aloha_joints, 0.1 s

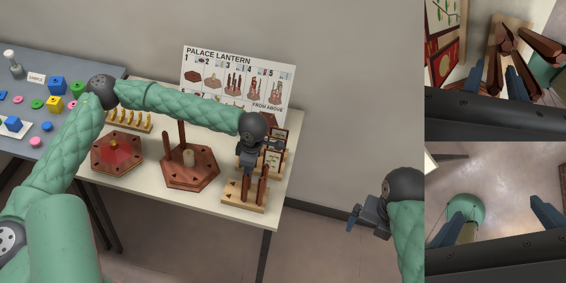R joints 15 113 6 118 120 -97 29, 510 -537 340, 0 0 -100, 0 -100 0, 110. L joints 96 17 -87 102 96 -93 8, 676 -138 135, 0 0 -100, -98 -21 0, 36. Torso joints 468. Base. Camera -48 -439 1236, 54 33 -78, 50 -87 -2
[1.671, 0.288, -1.513, 1.783, 1.674, -1.631, 0.142, 0.33, 0.257, 1.967, 0.105, 2.067, 2.086, -1.694, 0.499, 1.00, 0.468, 0.000, 0.000, 0.000]

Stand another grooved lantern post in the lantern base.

[1.671, 0.290, -1.514, 1.782, 1.677, -1.627, 0.144, 0.33, 0.254, 1.969, 0.107, 2.066, 2.087, -1.693, 0.498, 1.00, 0.468, 0.000, 0.000, 0.000]
